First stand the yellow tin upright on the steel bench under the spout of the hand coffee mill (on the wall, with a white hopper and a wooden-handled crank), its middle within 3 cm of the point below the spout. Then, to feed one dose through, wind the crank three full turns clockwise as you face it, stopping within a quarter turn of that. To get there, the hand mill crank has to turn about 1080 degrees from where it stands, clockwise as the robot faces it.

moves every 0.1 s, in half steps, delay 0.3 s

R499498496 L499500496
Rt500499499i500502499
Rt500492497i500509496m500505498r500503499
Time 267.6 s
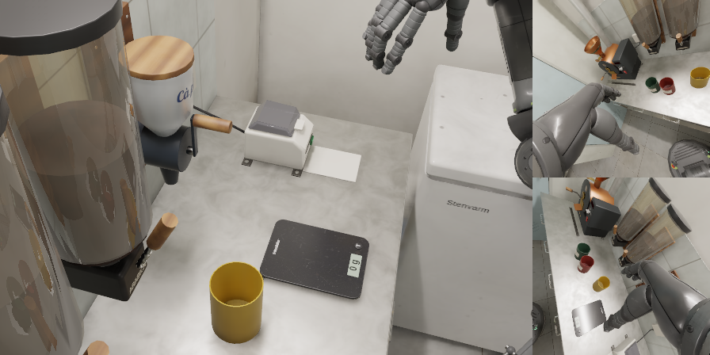C544 R554592406500600500413500451096t515488623i521606624m504606625r487607622l472604602e607590471 L587581336500600500587500549096t515512623i521394624m504394625r487393622l472396602e655569294

Rt498485492i500517490m500512493r500509495l499505497
Rt499480487i500522484m500520486r500516490l499511492
Rt500483487m500515488r500517488l498518484
Rt499490490i500510490m500510491l499514487
Rt501496495i500505495m500507495r500507494
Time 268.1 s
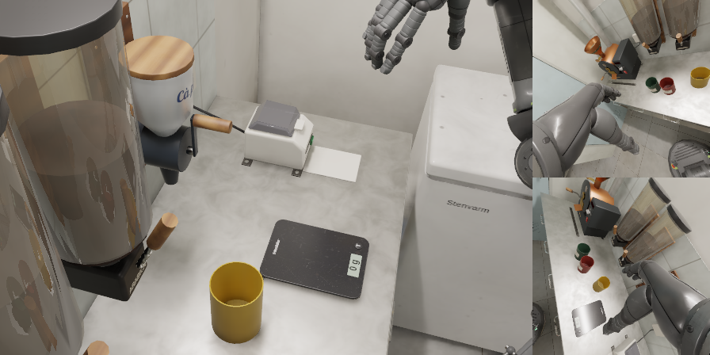C544 R554592405500600500413500451096t515481620i521611622m504611623r487610620l472605602e607590471 L587581336500600500587500549096t515512623i521394624m504394625r487393622l472396602e655569294

Rr500506495l499504495
Rm500503498r500504496l499503496
R493510497498502501500
R487528499496504501500
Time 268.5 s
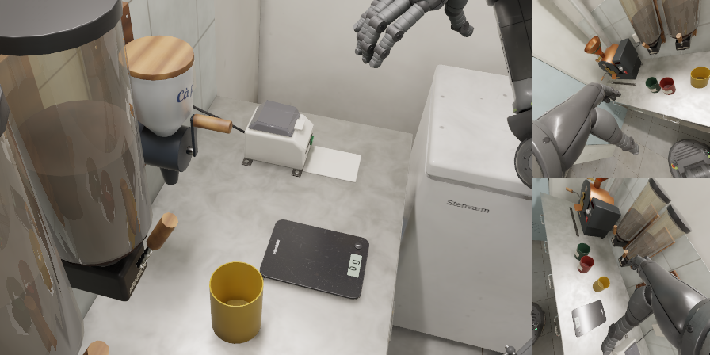C544 R554592405500600500413500451096t514464607i521629608m504628610r487627608l470622587e607590471 L587581335500600500587500549096t515512623i521394624m504394625r487393622l472396602e655569294

R477554502490506500500
R464576504484510499500
R455590505478514501500
R453598507476518500500
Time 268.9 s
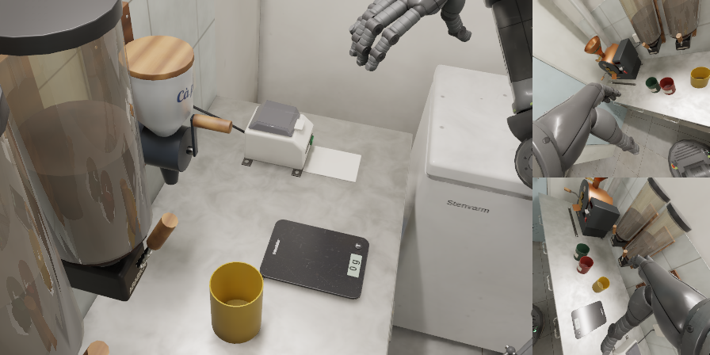C544 R553594405500600498412499452096t515464606i521630607m504631608r487631605l470624585e606592473 L587581335500600500587500549096t515512623i521394624m504394625r487393622l472396602e655569294

R458590503476516500500
R464574501478514501500
R470562502481512501500
R474556499486510501500
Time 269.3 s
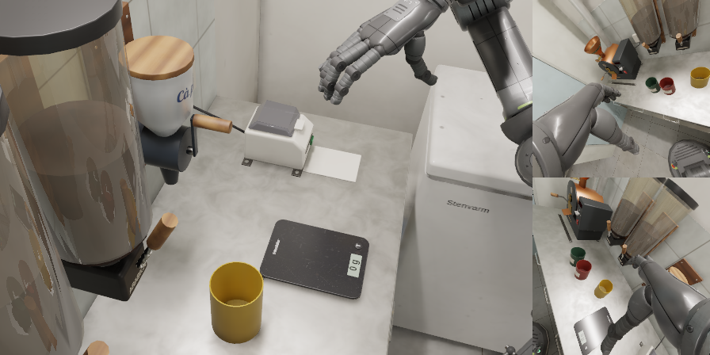C544 R545613407499599483408493462096t515464606i521630607m504631608r487631604l470624585e599609482 L587581336500600500587500549096t515512623i521394624m504394625r487393622l472396602e655569294

R478546496488508501500e392654449
R478538496488508501500e408634438
R480538502489510498500e445608448
R484536504490510500500e476584463
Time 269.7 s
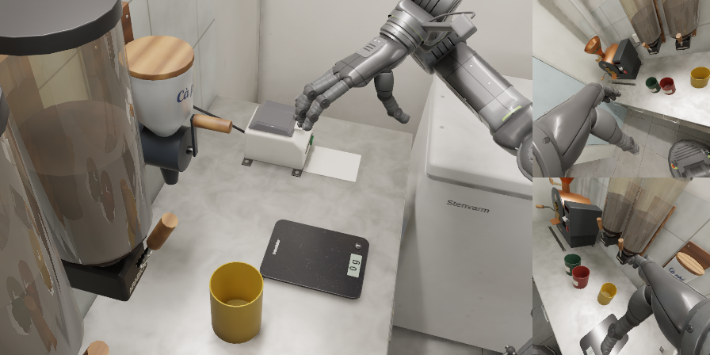C544 R538627407496595469405487472096t515464606i521630607m504631608r487631604l470624585e586636484 L587581336500600500587500549096t515512623i521394624m504394625r487393622l472396602e656569294

R484540504490508500500
R474558504483514500500e512594476
R464580504473518500500e539616479
R459590508470520499500e552624470
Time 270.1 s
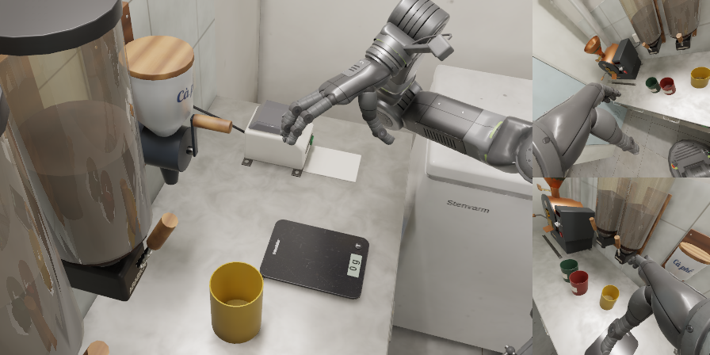C544 R533636407494591460403484480096t515464606i521630607m504631608r487631604l470624585e572661473 L587581335500600500587500549096t515512623i521394624m504394625r487393622l472396602e655569294

R460588509471522501500
R462588505470522502500
R464588504470522502500
R464588504468522501500
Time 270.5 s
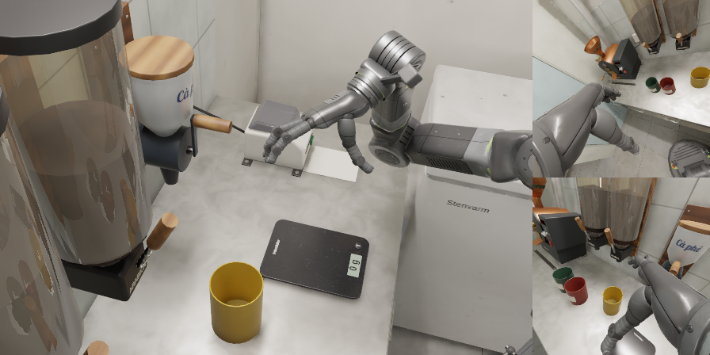C544 R526651408488583445402482494096t515464606i521630607m504631608r487631604l470624585e578684467 L587581335500600500587500549096t515512623i521394624m504394625r487393622l472396602e655569294

R465586503468522501500e571582427
R466586505468522501500e569572421
R468588503468522501500e569560421
R470590502470522502500e566548421
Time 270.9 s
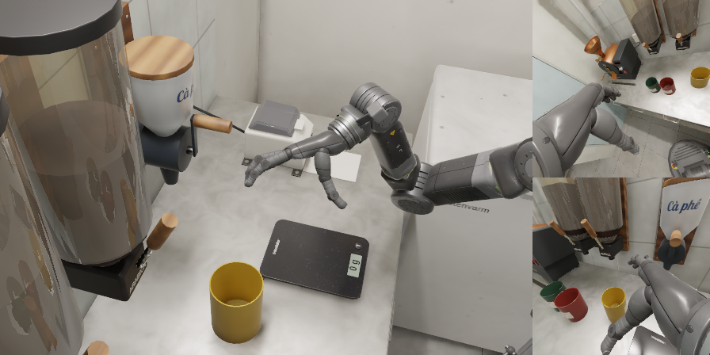C544 R517670409478568430403483514096t515464606i521630607m504631608r487631604l470624585e593707454 L587581335500600500587500549096t515512623i521394624m504394625r487393622l472396602e655569294

R471590501470522502500e562538421
R474588499471520501500e558526444
R479588498473520500500e560512481
R486578501476518500500e554502510
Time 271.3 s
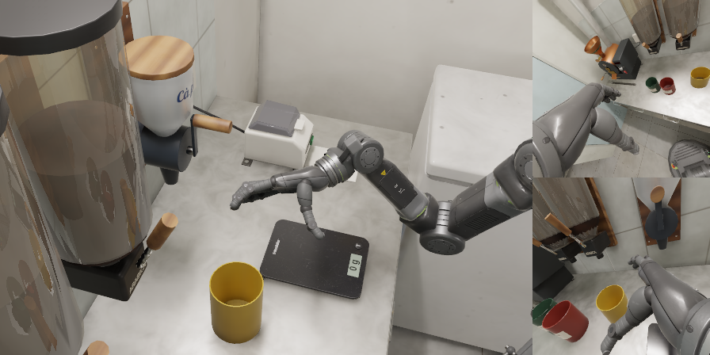C544 R510688410465549420406488533096t515464606i521630607m504631608r487631604l470624585e608720438 L587581335500600500587500549096t515512623i521394624m504394625r487393622l472396602e655569294

R491566501480514500500e544498520
R496548498486510501500e531496522
R498534497491506501500e521494522
R500516497496504501500e511496515 L499498496
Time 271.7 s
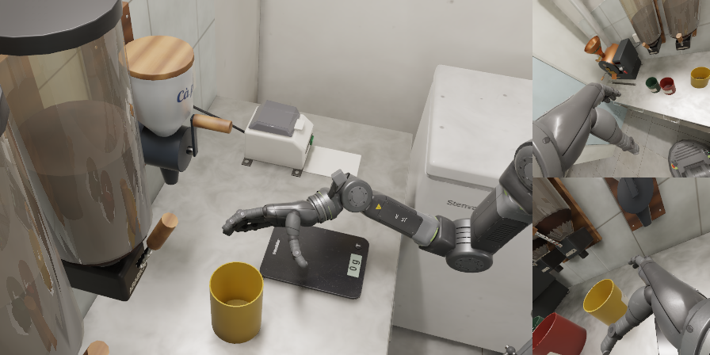C544 R505706410454533418412496548096t515464606i521630607m504631608r487631604l470624585e620724432 L587581335500600500587500549096t515512623i521394624m504394625r487393622l472396602e655569294

R500504497e504498505
hold
R499498498
hold
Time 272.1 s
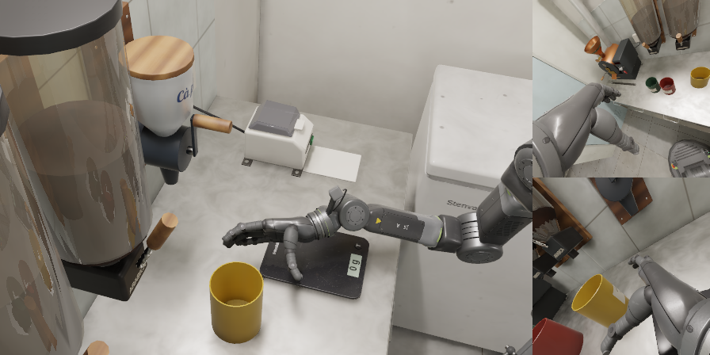C544 R504714410449526418415500552096t515464606i521630607m504631608r487631604l470624585e625723437 L587581336500600500587500549096t515512623i521394624m504394625r487393622l472396602e655569294

hold
R499496496
hold
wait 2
R491504484t500505505i500494505m500494505r500495505l502494506
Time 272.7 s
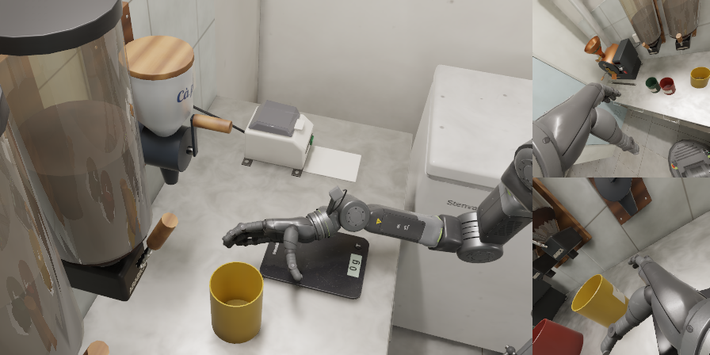C544 R504714410449526418415500553096t515464606i521630607m504631608r487631604l470624585e625723436 L587581336500600500587500549096t515512623i521394624m504394625r487393622l472396602e655569294

R481510470t500511509i500488510m500489510r500489509l502490511
R473514455t500511509i500487510m500488510r500488510l502489510e475504486
R469514451t500509507m500489508r500489508l500495505e473502487
R469510451t500506504i500494504r500495504l500498502e470504472
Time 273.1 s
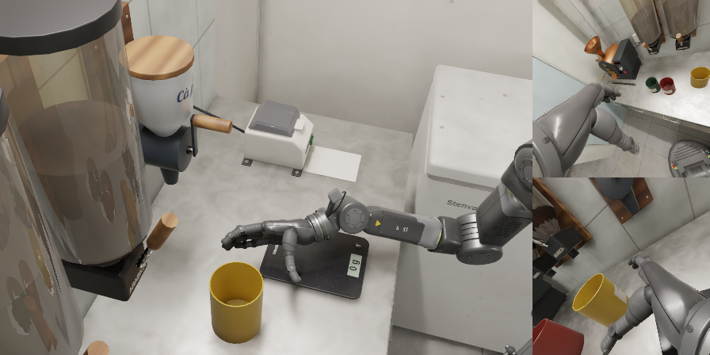C544 R503715408449526418415500553096t515466609i521627610m504628611r487628607l471620589e625723436 L587581336500600500587500549096t515512623i521394624m504394625r487393622l472396602e655569294

R472506451t500504502r500496502e472506461
R478504462t500499500i500497501m500498500e475506466
R483502470t500507502i500491503m500495501e482504476
R491502484t500498499i501500500m500500501e491502487
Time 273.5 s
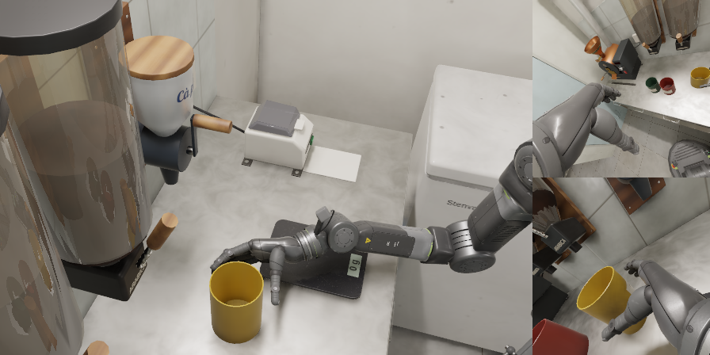C544 R497717398449526418415500553096t515478618i521615619m504615620r487616616l472612597e619724431 L587581336500600500587500549096t515512623i521394624m504394625r487393622l472396602e655569294

R498498494t500503501i500501500m500501500e496500495
Rt500512503i500497501m500498500e499500498
Rt500499500i500502499m500501499
Rt500497499m500501500
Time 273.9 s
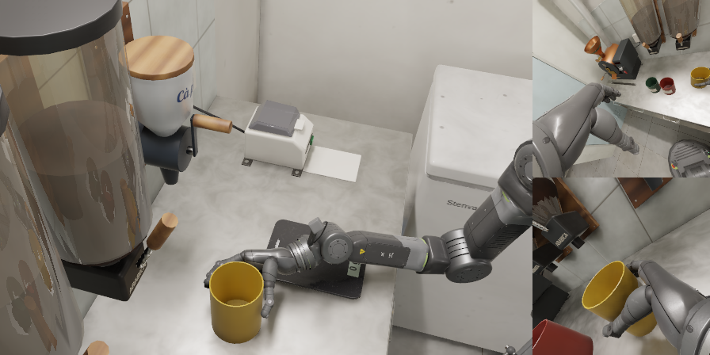C544 R494718393449526418415500553096t515481619i521611621m504613621r487615617l472612597e615725426 L587581335500600500587500549096t515512623i521394624m504394625r487393622l472396602e655569294

hold
Rt500504502i500497502m500496503r500496503l500490507
Rt500511505i500490505m500489504r500490505l501486509
Rt500511505i500489506m500488504r500489504l501486508
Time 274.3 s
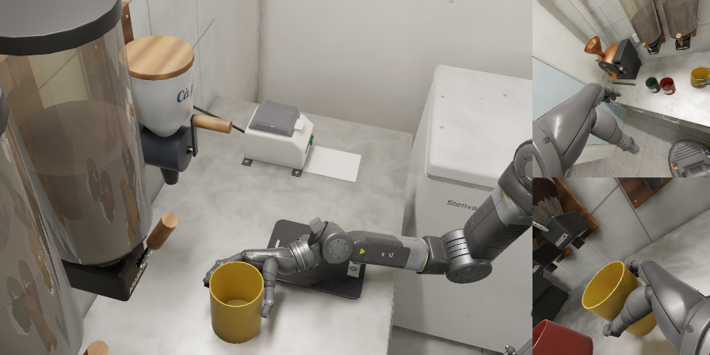C544 R494718393449526418415500553096t515481619i521613620m504614621r487615617l472612597e615725425 L587581335500600500587500549096t515512623i521394624m504394625r487393622l472396602e655569294

Rt500509503i500490504m500489502r500488502
Rt500494497i500502499m500493501r500493501
Rt500503501i500499500m500499500l499503499
Rt500514503i499497501m500498500r500499500
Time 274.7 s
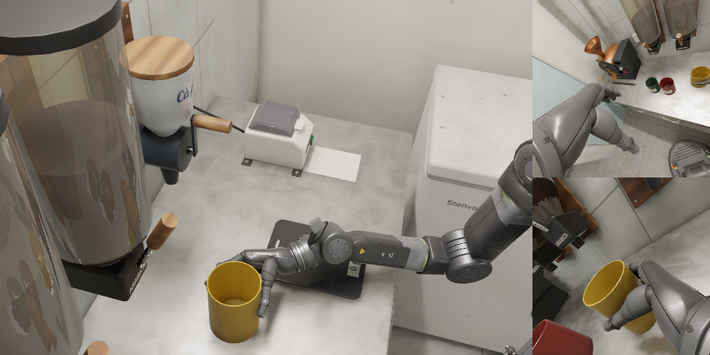C544 R494718393449526418415500553096t515489623i521606624m504604625r488605621l473598606e615725425 L587581335500600500587500549096t515512623i521394624m504394625r487393622l472396602e655569294

Rt501526505i499489503m500495500
R497490500t500525504i499488503m500491501r500495501
R492474503t500524503i500483504m500485500r500492501l501499500
R489456515500502500500l501497501
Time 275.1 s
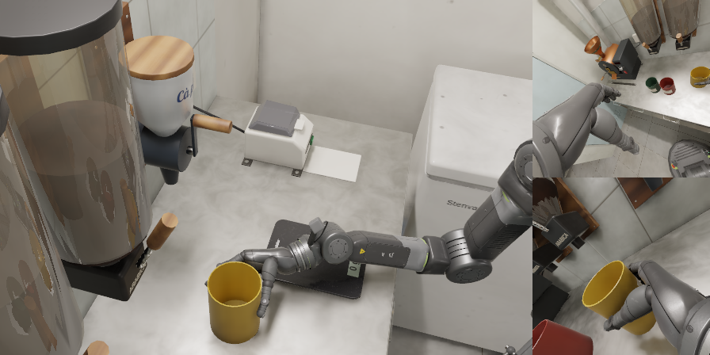C544 R494718393449526418415500553096t515491624i521605624m504602625r487601621l472599605e615725425 L587581335500600500587500549096t515512623i521394624m504394625r487393622l472396602e655569294

R486442532500506500500t499524503r501493501
R487444554500512500500m501487500r501493501
R493460576500518500500e492498499
R497482588500522500500
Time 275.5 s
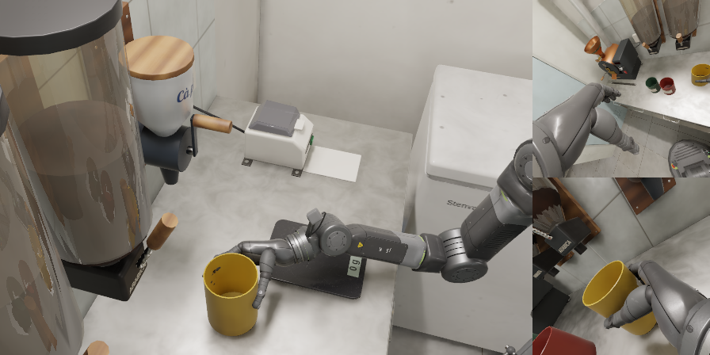C544 R492712396448526418416500554095t515492624i521603625m504601625r487600621l473597606e613724425 L587581335500600500587500549096t515512623i521394624m504394625r487393622l472396602e655569294

R498498593500524500500
R495510592500524500500t499526504i500487503
R491516593501524502500
R483518586501522502500
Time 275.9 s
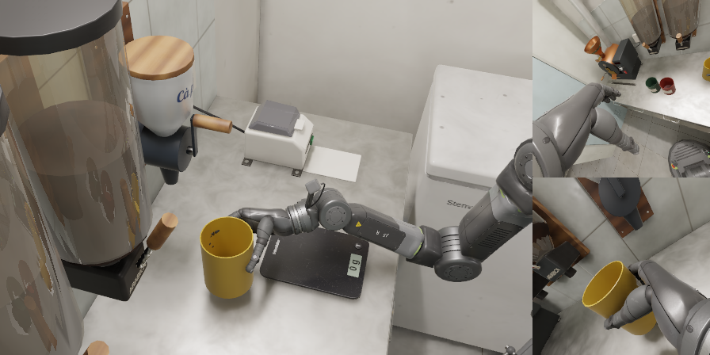C544 R490705413438526426424500565095t515491624i521602625m504601625r487600621l473597606e611724426 L587581335500600500587500549096t515512623i521394624m504394625r487393622l472396602e655569294

R474518578500520500500
R467516561500518500500e470496492
R464514543500514500500
R467510526500510500500
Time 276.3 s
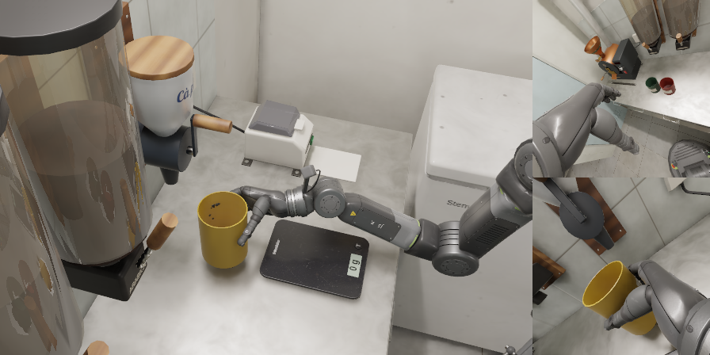C544 R486709433426526438435500576096t515490624i521603625m504601625r487600621l473597606e611723429 L587581336500600500587500549096t515512623i521394624m504394625r487393622l472396602e655569294

R472506515502508499500
R480502507
hold
R499498498
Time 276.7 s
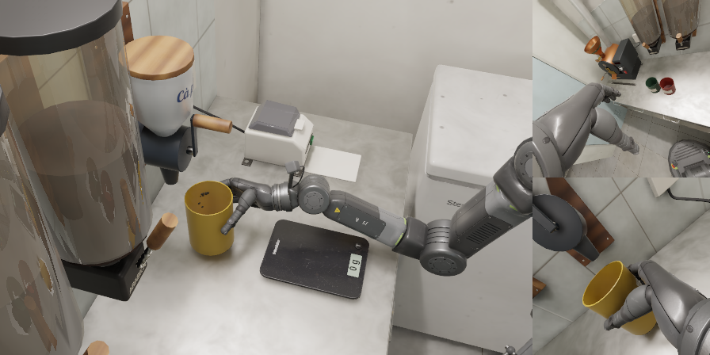C544 R479712442421526444442500582096t515490624i521603625m504601625r487600621l473597606e604722428 L587581335500600500587500549096t515512623i521394624m504394625r487393622l472396602e655569294

hold
hold
R488498501
R472498505
R461498511498500501500
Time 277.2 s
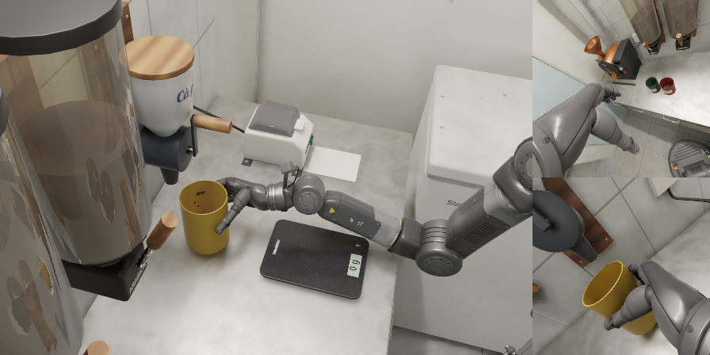C544 R477713443420526446444500583096t515490624i521603625m504601625r487600621l473597606e602721428 L587581335500600500587500549096t515512623i521394624m504394625r487393622l472396602e655569294

R457502512t499526504
R455504510500500503500
R455506510
R461512511500500503500
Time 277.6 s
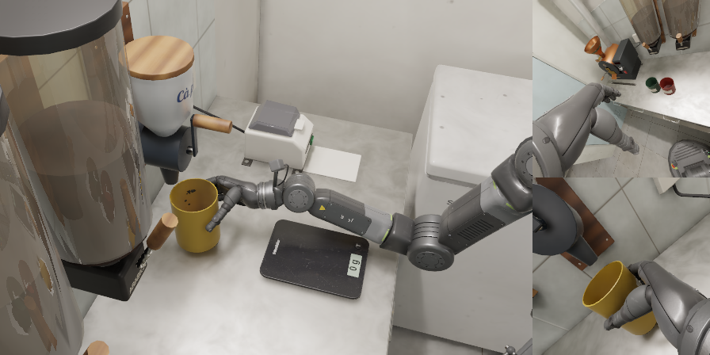C544 R470713444420525445443500582096t515490624i521603625m504601625r487600621l473597606e597719430 L587581335500600500587500549096t515512623i521394624m504394625r487393622l472396602e655569294

R469516508
R482516506
R492514503500502500500
hold
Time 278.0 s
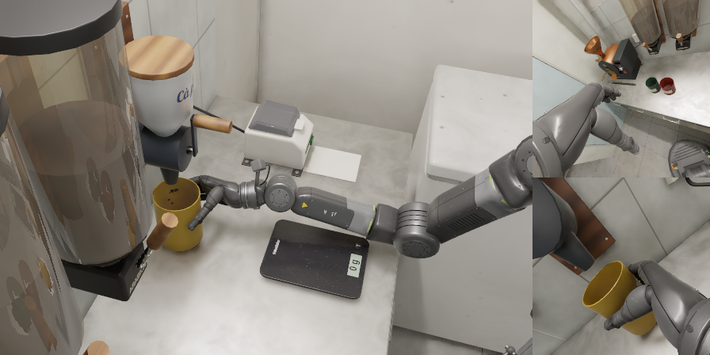C544 R461716447420524445443500582096t515490624i521603625m504601625r487600621l473597606e590715434 L587581335500600500587500549096t515512623i521394624m504394625r487393622l472396602e655569294

hold
hold
hold
Rt499519504i500491503m500491501r500495501l500499501
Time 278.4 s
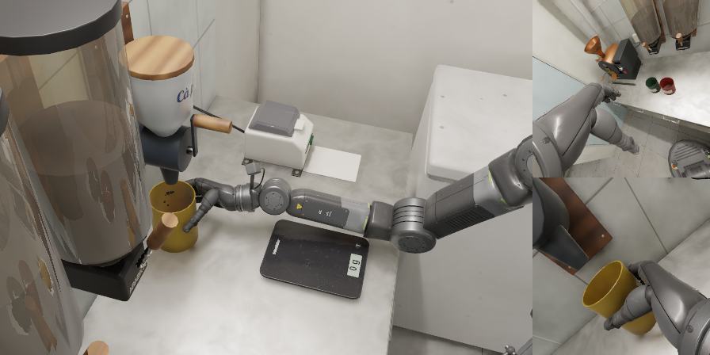C544 R459718448420523445444500583096t515490624i521603625m504601625r488600621l473597606e588713436 L587581335500600500587500549096t515512623i521394624m504394625r487393622l472396602e655569294

Rt500506501i500497501m500497500r500498500l500500501
Rt500500499i499500500m500501500r500501500l500501500
R500500497t500500499i499500500m500501500r500501500l500502499
Rt499498499i500501500m500502500r500503500
Rt499497499i500502499m500503500r500503500l500503498
Rt500494497i500506497m500507498r500507499l500506497
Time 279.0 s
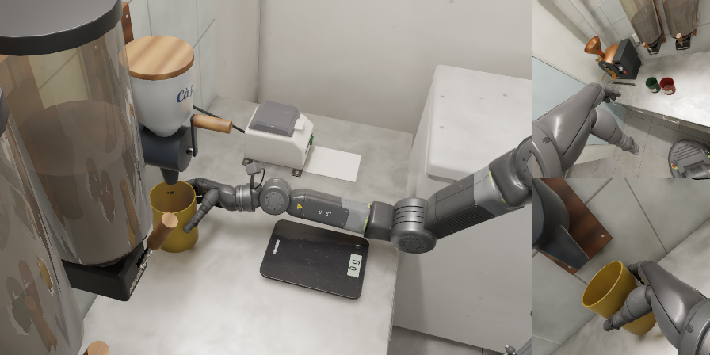C544 R459718448420523445444500583096t515489623i522604625m504601625r488600621l473596607e588713436 L587581335500600500587500549096t515512623i521394624m504394625r487393622l472396602e655569294

Rt500493496i500509495m500509497r500510497l500507496
Rt500494497i500511494
Rt500498499i500507496m500504498l500506496
R503496500t500501501i500503498l499506496
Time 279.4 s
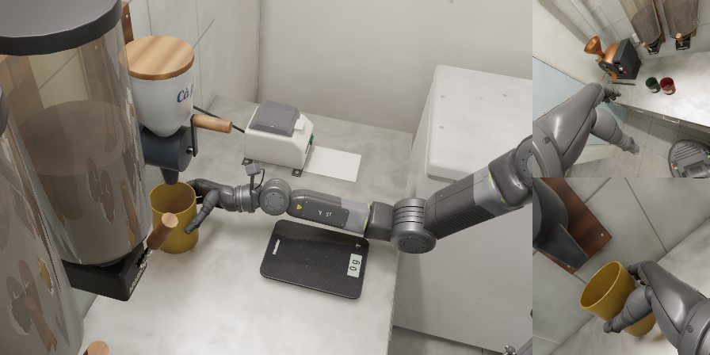C544 R459719447420524445444500583096t515486622i521604625m504605625r488604621l473598606e588713436 L587581335500600500587500549096t515512623i521394624m504394625r487393622l472396602e655569294

R517496510
R538494522
R561490537e554514530
R575482547e567512538
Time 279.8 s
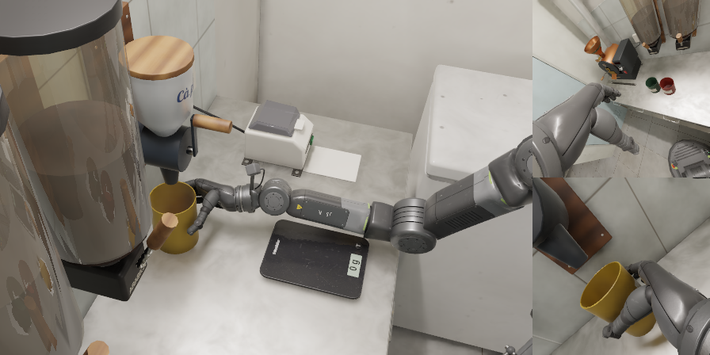C544 R459718447420524445444500583096t515481619i521610622m504612622r488612618l473603603e588713436 L587581335500600500587500549096t515512623i521394624m504394625r487393622l472396602e655569294

R572474545l500503498e564508538
R562468539e555502535
R547468528e540500528
R533470518l499503498e527498520
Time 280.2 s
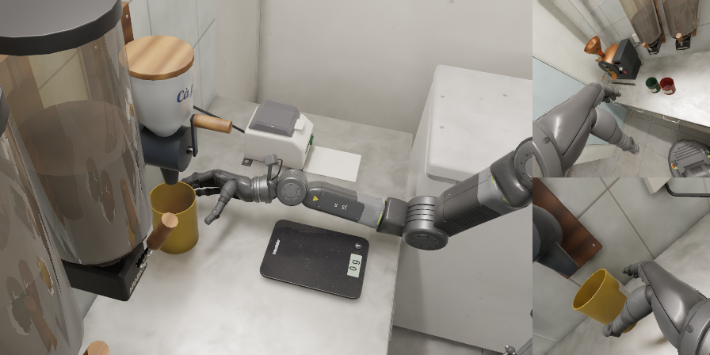C544 R470717455420524446444500583096t515482620i521608623m504612622r488612618l473605602e598716441 L587581335500600500587500549096t515512623i521394624m504394625r487393622l472396602e655569294

R516480508e514498512
Re504498505
R499498498l499503498
hold
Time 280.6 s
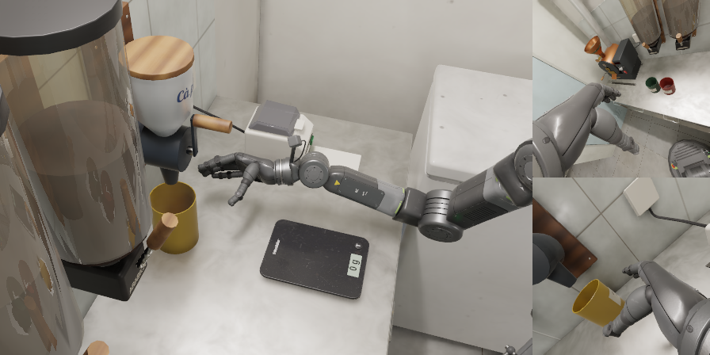C544 R481710463420524445444500583096t515482620i521608623m504612622r488613618l473606601e607716447 L587581336500600500587500549096t515512623i521394624m504394625r487393622l472396602e655569294

R502496496t500502502i500496502m500497502r500497502l499496502
R507488490499500498500t500505503i500493503m500495503r500495503l500494504
R516480481496500495500t500506503r500495503
R522468472493500493500t500508503m500495502r500494502l500495502
R527460466489502491500i500498500m500495501r500494501l500497502
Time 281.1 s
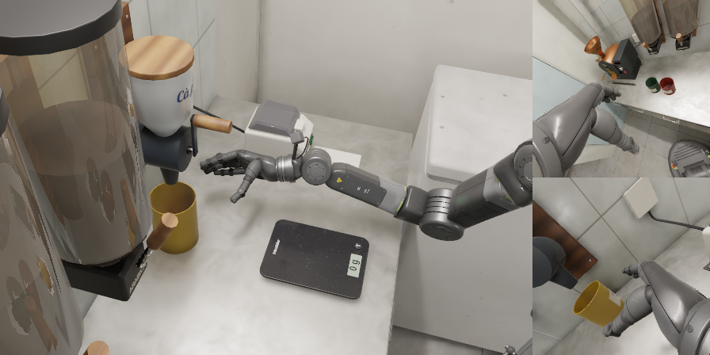C544 R482709463420523445444500583096t515482620i521608623m504612622r488612619l472606601e608716447 L587581336500600500587500549096t515512623i521394624m504394625r487393622l472396602e655569294

R530450459486504488500t500504501m500495500r500495500l500499501
R527446456484504484500t500504501m500495500r500496500l499505498e483508466
R526444457483502483500t500506500m500495500r500496500l500502499e474502474
R522446459482502481500m500495500r500496500l500497502
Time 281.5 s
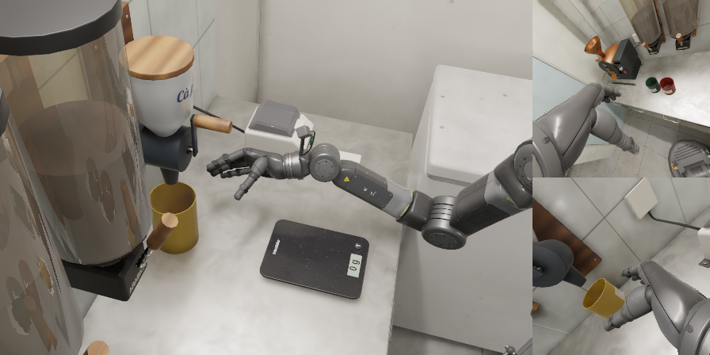C544 R486704458420524445444507583096t515490624i521599626m504606625r488605622l473598605e609719442 L587581336500600500587500549096t515512623i521394624m504394625r487393622l472396602e655569294

R519448462482502481500t500504500i501506498m500495500r500496500l500496502
R516446461483502483500t500505500i501509498m500495500r500496500l500496502
R512448462483502483500t500506500m500495500r500496500l500498501
R509448464482504481500m500495500r500496500l500497501
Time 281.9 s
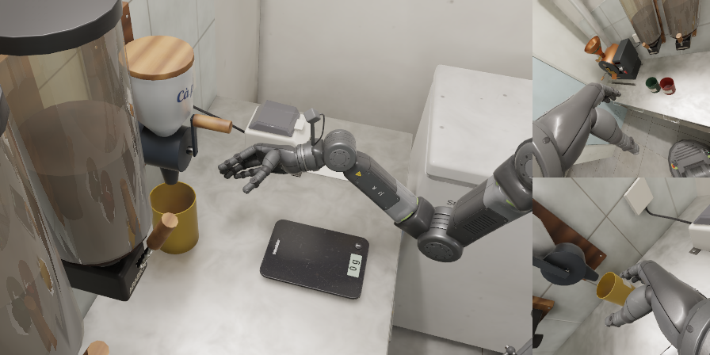C544 R493693450422527444449524583086t515497624i520595627m504599625r488599622l472600605e604720436 L587581335500600500587500549096t515512623i521394624m504394625r487393622l472396602e655569294

R510450466482502481500t500505500m500495500r500496500l500496502
R508452467483502483500t500505500m500495500r500496500e455468530
R505454469483502483500t500505500m500495500r500496500l500495502e460462544
R503454470483502483500t500504500m500495500r500495500l500492501e458456545
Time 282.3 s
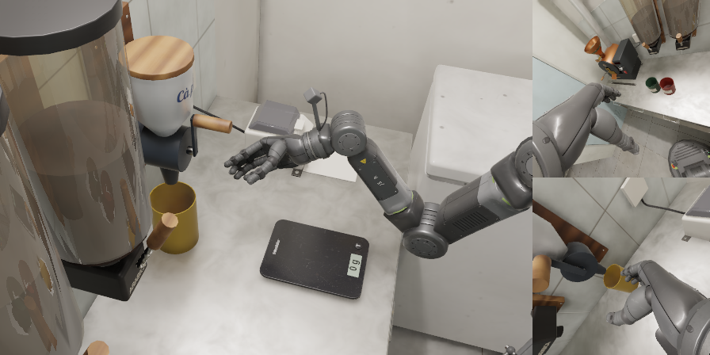C544 R496682442424530442456542579080t515503624i521602626m504593625r488594622l472595607e595716436 L587581336500600500587500549096t515512623i521394624m504394625r487393622l472396602e655569294

R502454472481502484500t500504500m500495500r500495500e458454540
R500458473484502484500t500504500m500495500r500495500e461454538
R499458474485502486500t500504500m500495500r500495500l500496500e464450536
R495458476485502486500t500504500m500495500r500495500l500495500e466448535
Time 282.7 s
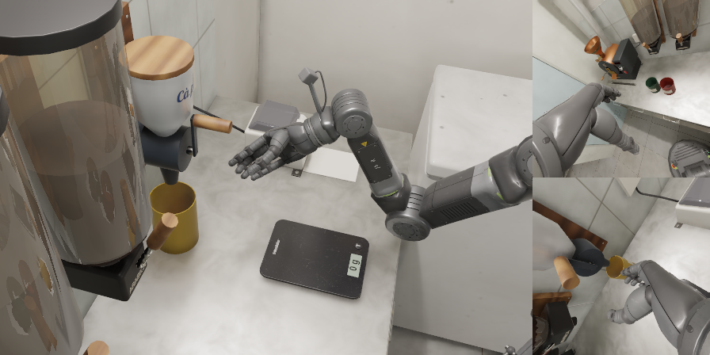C544 R497672436427532440464557574072t515508624i521602625m504587625r488589622l472588609e585709443 L587581336500600500587500549096t515512623i521394624m504394625r487393622l472396602e655569294

R491460477488502487500t500503500m500495500r500495500l500495500e467448533
R486462481490502490500t500503500m500495500r500495500l500495500e471448531
R478464486t500503500m500495500r500495500l500495500e479450532
R470472492499500498500t500503500m500495500r500495500l500495500e487452534
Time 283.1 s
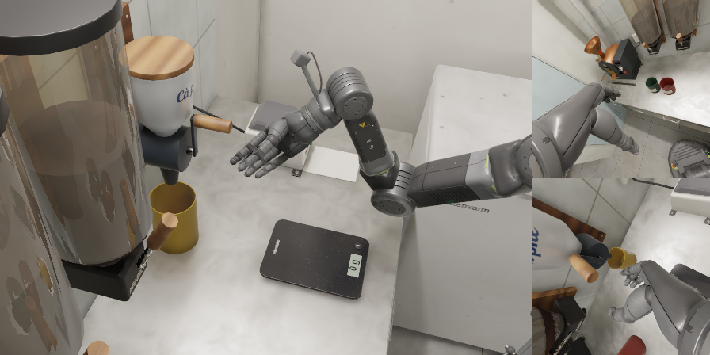C544 R497664431429532438473569567064t515512624i521602625m504581625r488583622l472581609e577698451 L587581335500600500587500549096t515512623i521394624m504394625r487393622l472396602e655569294

R464482498t500503500m500495500r500495500l500495500e495458533
R463492507t500503500m500495500r500495500l500495500e502464530
R464498508t500503500m500495500r500495500l500495500e504468529
R469498508t500503500m499495500r500495500l501495500e504470526
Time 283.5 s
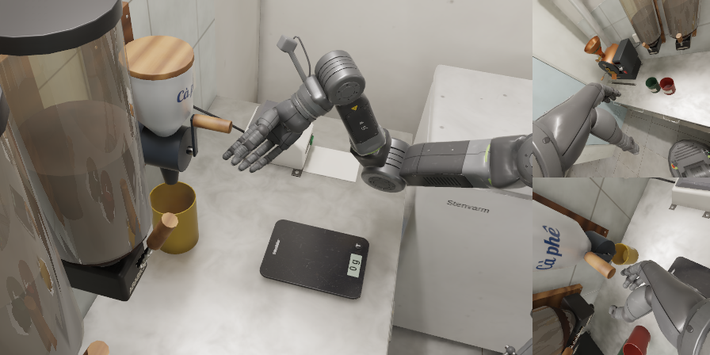C544 R492657428430533437477573564058t515516624i521602625m504575625r488577622l472575609e572687458 L587581335500600500587500549096t515512623i521394624m504394625r487393622l472396602e655569294

R473498507t500503500m499495500r500495500l501495500e499478516
R475496506t500504500m500495500r500495500l500495500e496486505
R476498505m500495500r500495500l500495500
R479498505t500504500m500495500r500495500l500495500
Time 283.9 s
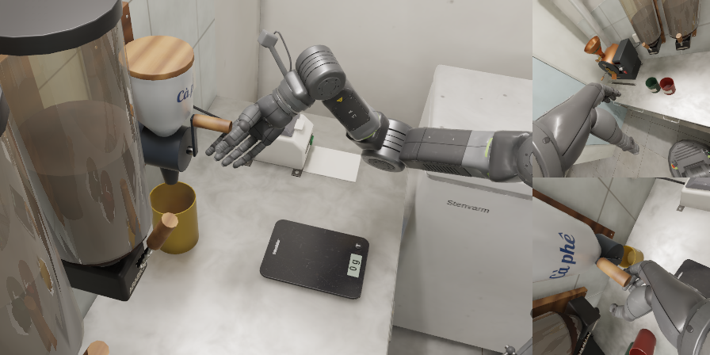C544 R484657429430533437477573564051t515519624i521602625m504568625r488571622l472569609e572680464 L587581335500600500587500549096t515512623i521394624m504394625r487393622l472396602e655569294

R482498503t500504500m500495500r500495500l500495500
R487496502t500504500m500495500r500495500l500496500
R488496504t500504500i501503499m500496500r500495500
R490498503t500504500m500497500r500495500
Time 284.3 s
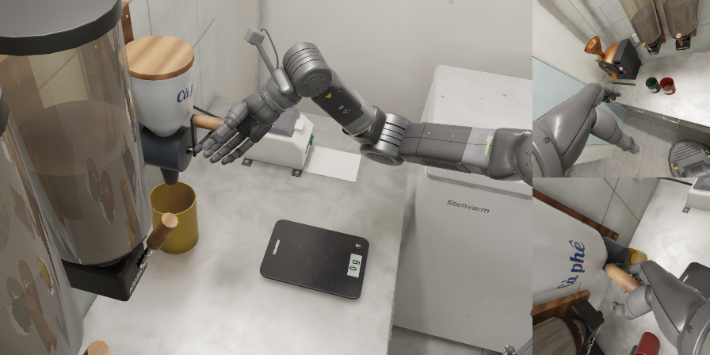C544 R479656431430533437477573564044t515523624i521602625m504562625r488564622l472563609e571677464 L587581335500600500587500549096t515512623i521394624m504394625r487393622l472396602e655569294

R492498503t500504500
Rt500504500
Rt500504500
Rt500504500
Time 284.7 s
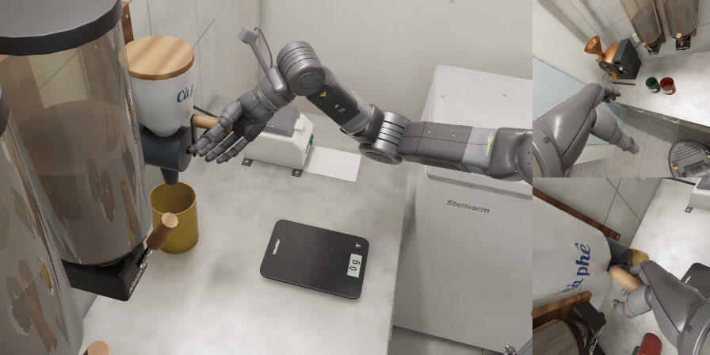C544 R477656431430533437477574564036t515527624i518599626m504557625r488558622l472559609e570676464 L587581335500600500587500549096t515512623i521394624m504394625r487393622l472396602e655569294

Rt500504500
Rt500504500
Rt500500499i503505499r499509500l500508501
Rt500506498i503501500m500498499r500517500l500517500
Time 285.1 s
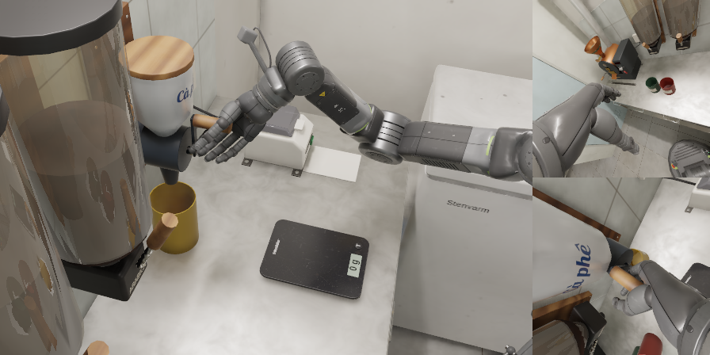C544 R477656431430533437478574564030t515532624i518598626m504556625r488557622l472559609e570676464 L587581335500600500587500549096t515512623i521394624m504394625r487393622l472396602e655569294

Rt501514495i503496501m500496498
Rt502522491i503492502m500494497
Rt502519492i502492502
Rt501511495i502495501
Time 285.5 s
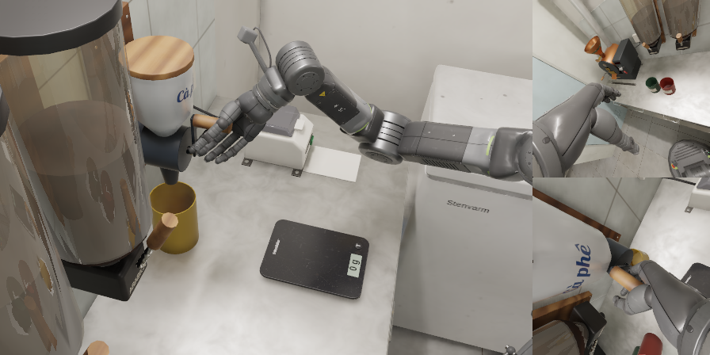C544 R477656431430533437478574564026t515535624i518597627m504556625r487564622l472566610e570676464 L587581335500600500587500549096t515512623i521394624m504394625r487393622l472396602e655569294

Rt500503499m501497499
R505496496
R511496495
R515496494t499498501i500501499m500499500l500499500
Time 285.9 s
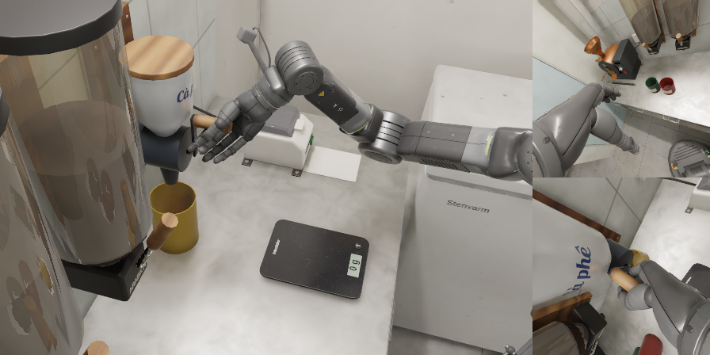C544 R476656432430533437478573564000t517556616i519588629m504551623r488573622l472576609e570675464 L587581336500600500587500549096t515512623i521394624m504394625r487393622l472396602e655569294

R515496494t500501500i500499500m500498500
R511496495m499500500r500499500
Rt500502499i500499500l500499500
Rt497481508i501513497m500507502r500498500l500498500
